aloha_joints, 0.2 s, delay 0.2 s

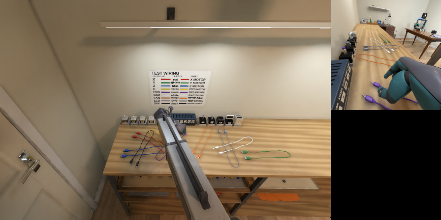R joints 3 79 202 -43 -95 154, 695 -189 917, 30 -40 -87, -81 -58 -1, 11, tips 15 26 122, 15 69 123, 6 36 87, -8 32 78, -18 32 71. Torso joints 714. Base. Camera 36 145 1704, 74 -23 -64, -30 -95 0
[0.051, 1.381, 0.202, -0.751, -1.652, 2.694, 0.12, 0.015, 0.026, 0.122, 0.015, 0.069, 0.123, 0.006, 0.036, 0.087, -0.008, 0.032, 0.078, -0.018, 0.032, 0.071, 0.714, 0.000, 0.000, 0.000]

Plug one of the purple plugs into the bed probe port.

[0.053, 1.363, 0.210, -0.750, -1.663, 2.731, 0.12, 0.015, 0.026, 0.122, 0.015, 0.069, 0.123, 0.006, 0.036, 0.087, -0.009, 0.031, 0.077, -0.018, 0.033, 0.071, 0.714, 0.000, 0.000, 0.000]
